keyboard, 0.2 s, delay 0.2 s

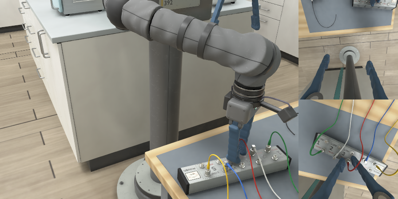R 208 491 561, 0 100 0, -61 0 -79, 20. L 251 284 883, 0 100 0, -98 0 -21, 124. Camera 546, 0 52 86, 100 1 0

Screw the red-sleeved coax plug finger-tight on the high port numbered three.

R> x20
